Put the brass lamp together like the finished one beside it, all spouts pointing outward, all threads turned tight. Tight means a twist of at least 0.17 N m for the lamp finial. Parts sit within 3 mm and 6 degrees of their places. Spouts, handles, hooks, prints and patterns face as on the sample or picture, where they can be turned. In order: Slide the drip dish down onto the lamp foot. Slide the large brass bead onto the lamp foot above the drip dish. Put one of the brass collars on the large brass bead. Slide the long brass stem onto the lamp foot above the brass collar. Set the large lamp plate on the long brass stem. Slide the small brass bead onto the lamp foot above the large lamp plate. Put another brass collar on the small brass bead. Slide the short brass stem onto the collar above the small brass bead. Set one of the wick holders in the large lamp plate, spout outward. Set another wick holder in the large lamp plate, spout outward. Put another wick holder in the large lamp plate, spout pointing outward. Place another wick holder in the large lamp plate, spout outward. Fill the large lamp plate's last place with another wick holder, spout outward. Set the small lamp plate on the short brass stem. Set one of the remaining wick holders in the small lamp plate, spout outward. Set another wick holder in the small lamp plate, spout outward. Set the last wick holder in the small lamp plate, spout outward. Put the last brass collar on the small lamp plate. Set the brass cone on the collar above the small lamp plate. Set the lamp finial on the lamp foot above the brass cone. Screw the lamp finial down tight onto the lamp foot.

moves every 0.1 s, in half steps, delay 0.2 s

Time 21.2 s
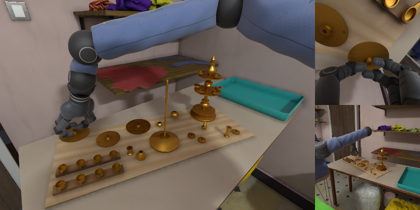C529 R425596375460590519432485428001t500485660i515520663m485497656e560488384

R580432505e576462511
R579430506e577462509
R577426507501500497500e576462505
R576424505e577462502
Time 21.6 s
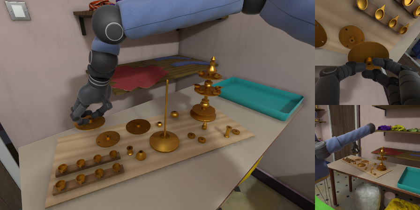C529 R445580377461590520431485429001t500485660i515520663m485497656e578479386

R576424505e578464500
R574424505e577464496
R575424501499502496500i500474485
R576424498
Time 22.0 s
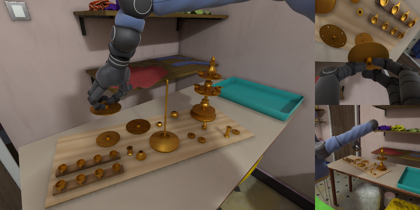C529 R462565378461590520431486429001t500485660i515520663m485497656e596470386

R578426498501502497500
R578428498e583472488
R580430499e584474485
R584434498e588482484
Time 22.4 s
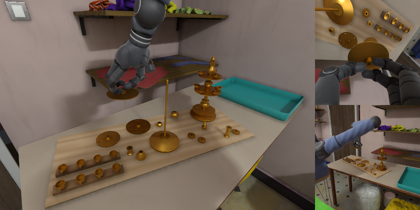C529 R479550378462590521430487429001t500485661i515520663m485497656e613463383

R587440501e590492485
R589446506501500497500e592498484
R588456509e590504485
R584468508e584512485
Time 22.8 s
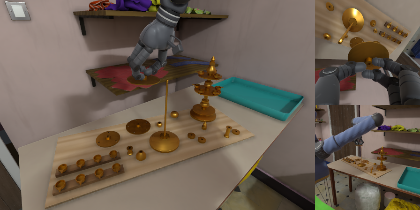C529 R496540379462590522430488429001t500485661i515520663m485497656e633460379

R567492508e567520491
R544512504
R520512502
hold
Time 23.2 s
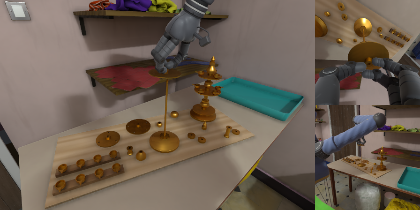C529 R511539380462590522430488429001t500485661i515520663m485497656e648464377

R499494496499502498500
R500492494
hold
hold
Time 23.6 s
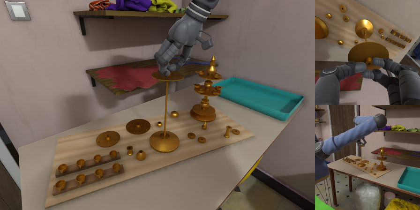C529 R511540381463590522430488430001t500485661i515520663m485497656e648464377

hold
R502502495
R504510494
R501510497
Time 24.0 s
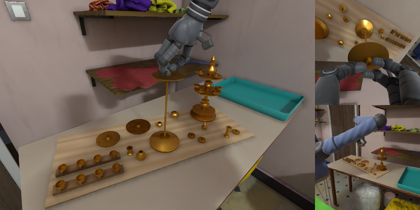C529 R512541380463590522430488430001t500485661i515520663m485497656e649464377

R497506499
R497502497
R499500496
R501500497
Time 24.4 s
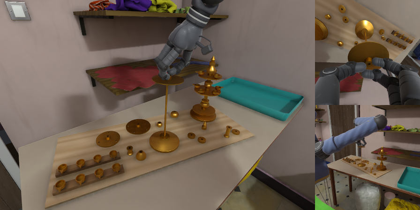C529 R511544381463590522430488430001t500485661i515520663m485497656e648466378

R501498497
R501496496
hold
hold
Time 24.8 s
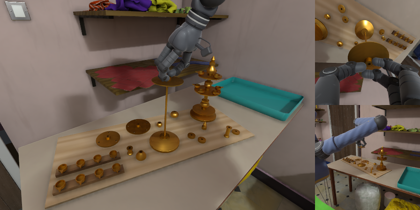C529 R511545381463590522430488430001t500485661i515520663m485497656e648466378

hold
R501516496t500520487i500473484
R501540496e504524511
R499560498e501532515
R501568497e502538516
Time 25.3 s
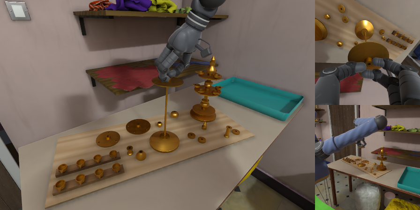C529 R511548380463590522430488430001t500485661i515520663m485497656e648468380

R501574496e502544518
R501574497e498544518
R501574497e500544517
R501574496e500544517
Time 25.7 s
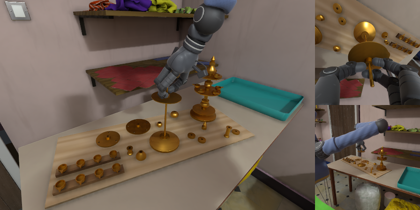C529 R511565380464591522430489430001t500485661i515520663m485497656e646476383

R501574496e500546517
R501574497e497546516
R501574497e499546515
R501574496e499548515
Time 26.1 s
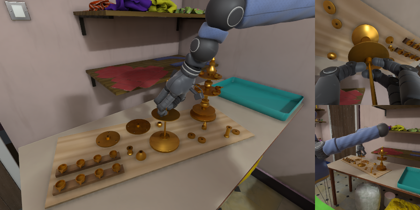C529 R511582381464590522430489430000t500485661i515520663m485497656e644485387

R501568496e498546513
R501558497e501540510
R501542497e505532507
R501526496e504526505
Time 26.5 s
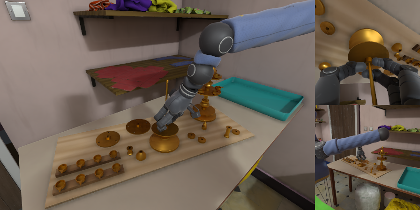C529 R511599381464591522430489430000t500486661i515520663m485497656e641494390

R501510496e505516502
R501500497e506508500
Rt500520486i500472482m500493495e508504499
hold
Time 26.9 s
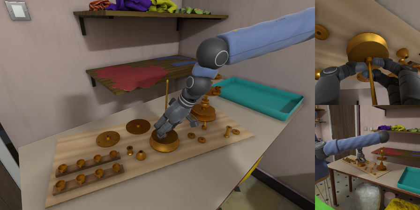C529 R511605381464590522430489430000t500486661i515520663m485496656e641496391

R499502496t500516490i500478488m500494496
Rt500506497i500492497m500498499
R499500498t500499500i500501500m500501500
Rt500498500i500502500m500502500
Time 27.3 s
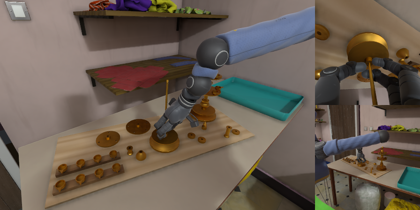C529 R511605380464590522430489430000t500486661i515521663m485496656e641496391

Rt500496500i500503500m500504500
Rt500495500i500504499m500505500
Rt500489501i500510498m500521503
Rt500491499i500511497m500520503
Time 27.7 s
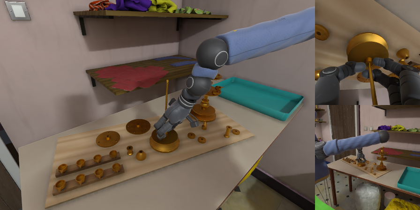C529 R511605381464591522430489430006t500483661i515523663m485499656e641497391

Rt500494498i500504498m500520503
Ri500497499m500511502
Ri500493499m500506501
Rt500500499
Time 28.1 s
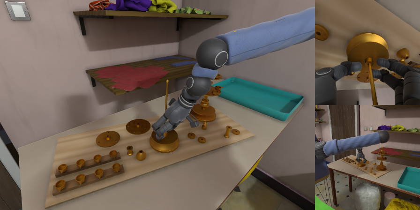C529 R511605381464591522430489430030t500474660i515532661m485520659e641497391

hold
hold
Ri500499500
Rm500501500
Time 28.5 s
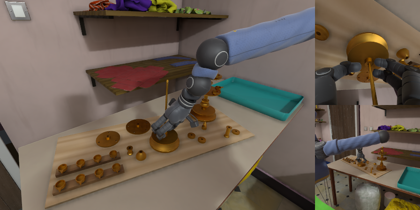C529 R511605381464591522430489430029t500473658i515525660m485524660e641497391

hold
R501496496t500496500i500504500m500505500
R506484492t500489502i500511502m500511502
R510472486t500490502
R516466473500502500500
R523470462500506500500e516480492
R544484474500516500500e528488490
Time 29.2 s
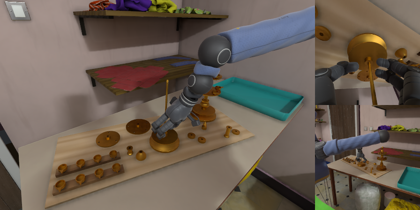C529 R513602379463590522429489430047t500464660i515534662m485534662e643494390

R564498496500524500500e548502487
R571496532500530500500e564508484
R566486561500534500500e561504480
R548484581502536499500
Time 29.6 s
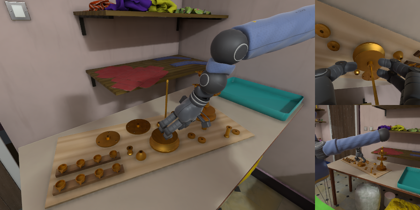C529 R524599376466590527421488440050t500463660i515536662m485535662e652493387

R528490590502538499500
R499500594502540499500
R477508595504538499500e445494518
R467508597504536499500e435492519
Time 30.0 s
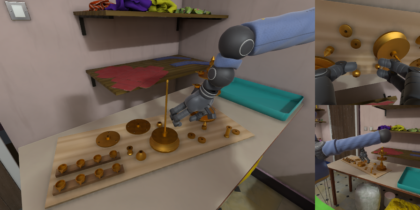C529 R534597395474590535407487465050t500463660i515536662m485535662e655493386

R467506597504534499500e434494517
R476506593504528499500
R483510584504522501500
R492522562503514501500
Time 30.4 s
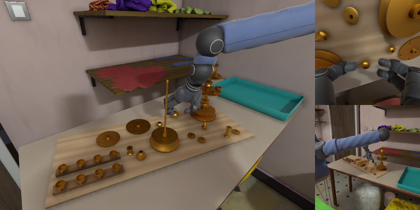C529 R528600416485590541401488490050t500463660i515536662m485535662e642491390

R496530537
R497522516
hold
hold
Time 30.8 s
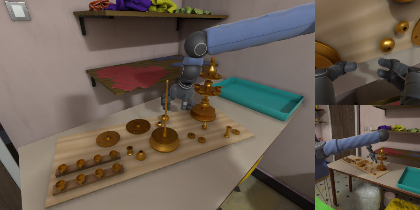C529 R527606429489590543401488498050t500463660i515536662m485535662e639495391

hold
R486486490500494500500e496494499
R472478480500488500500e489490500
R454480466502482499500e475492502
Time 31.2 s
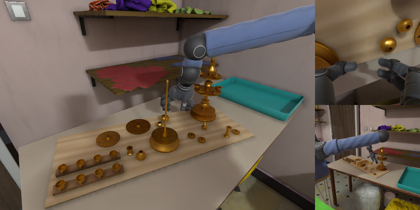C529 R527605429488589543401488497050t500463660i515536662m485535662e638494391

R442492457502478499500e472500506
R449506463500482500500e469508507
R466518476498490501500e481514507
R485512486
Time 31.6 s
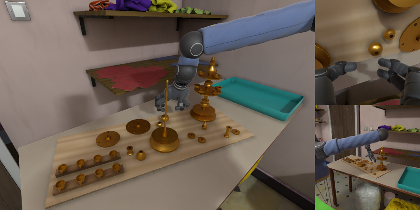C529 R516603422483589542402489484050t500463660i515536662m485535662e632493392

R495502493501498502500
hold
hold
R499522498
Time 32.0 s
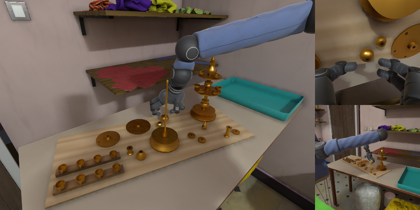C529 R513606420481589541403488481050t500463660i515536662m485535662e631494392

R501544497
R501544497
R499530498500500500500
R499514496
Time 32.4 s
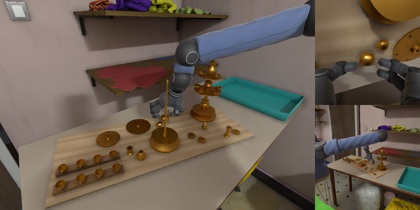C529 R513612420481589541403488481050t500463660i515536662m485535662e630498394

hold
hold
hold
Rt500506498i500495498m500495498
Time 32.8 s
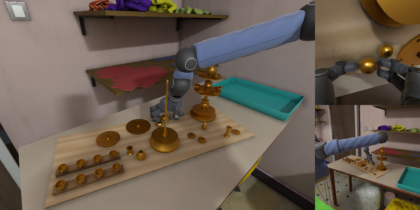C529 R513615420481589541403488480050t500463660i515536662m485535662e629500394

hold
Rt500505499
Rt500505500i500495500m500495500
Rt500506500i500495500m500495500
Rt500501500i500499500m500495500
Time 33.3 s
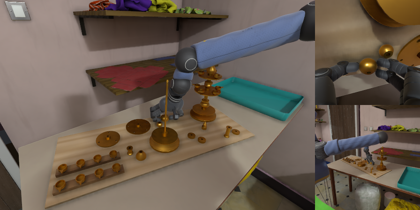C529 R513615420481589541403488480040t500468658i515531660m485531660e629500394

Rt500499500i500501500m500495500
Rm500495500
Ri500499499m500500499
Rt500505498i500495498m500497499
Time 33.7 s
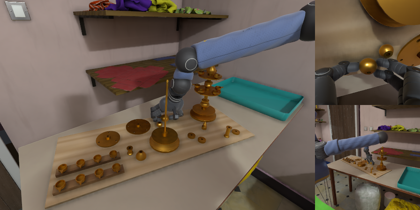C529 R513615420481589541403488481036t500469659i515531661m485525660e630500394

Rt500510496i500491497m500495497
Rt500508497i500493498
R499490498t500508496i500492497m500494497
R499480498m500495498e501488497
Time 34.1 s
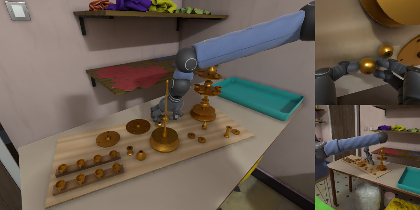C529 R513615420481589541403488481033t500471658i515529660m485524659e630500394

R499470498t500510496i500491497m500494498
R499464496t500511496i500490497m500493498
R501472496t500512495i500488496m500492497
Rm500491497
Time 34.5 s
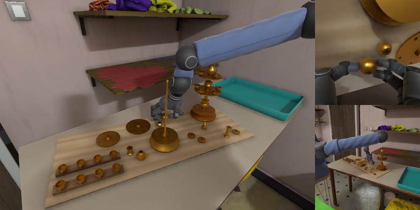C529 R513612420481589541403488480032t500472658i515529660m485523659e630497393

R499492498t500513494i500487495m500490496
R499494498
hold
R501482496
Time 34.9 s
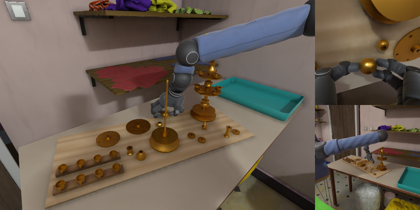C529 R513609420481589541403488480031t500472658i515529660m485522659e630496393

R502460493
R505436485
R509416478500498500500e521462486
R511406471e524452483
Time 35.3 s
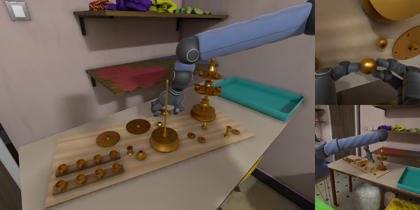C529 R514604419481589541403488481031t500472658i515529660m485522659e632493392

R511402464500498500500e526454482
R507404459500498500500e522460484
R501406455500496500500e515458482
R496408453e507454483
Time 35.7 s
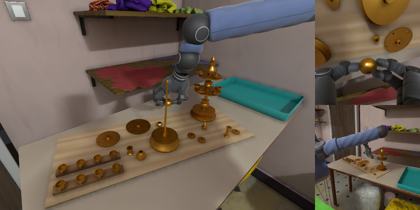C529 R516584413479589541403487479031t500472658i515529660m485522659e637482388

R491408450500498500500e500452483
R488410447500496500500e498454482
R489412445e497454480
R490414442500498500500e495454479
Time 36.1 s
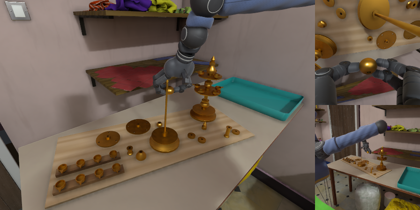C529 R515565403478588541404487476031t500472658i515529660m485522659e637471384

R487412441500496500500e495454479
R490416442e495454479
R493424443e497458480
R495446449e496458478
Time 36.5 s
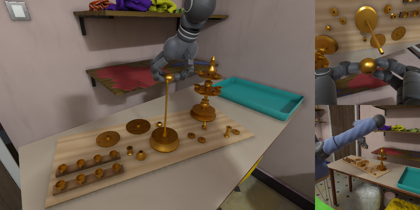C529 R513547391476588541404486474031t500472658i515529660m485522659e636460378

R494478460e498460477
R496498472e500472483
Re504490494
R498498494498498501500
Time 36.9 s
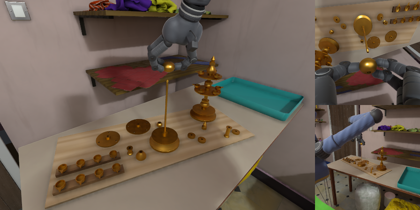C529 R512539381476588541404486474031t500472658i515529660m485522659e634450373

hold
hold
R502504493e503496497
R500512489e502492495
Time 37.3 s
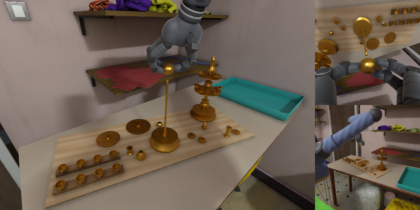C529 R511539381475588540405486473031t500472658i515529660m485522659e634451373

R500514489i500487495m500492497e502492495
R502514495e502494493
R500514500e502494493
R498510505e502494495
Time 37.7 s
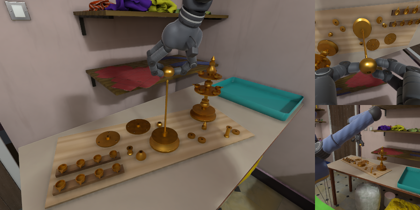C529 R512542379476588540405486473031t500472658i515529660m485522659e634447371

R496504501e502490493
R499502498e501490491
R501502496e502498495
R501502496
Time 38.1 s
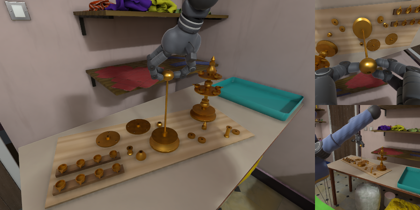C529 R511545380476588540405486473031t500472658i515529660m485522659e633444369

hold
hold
hold
hold
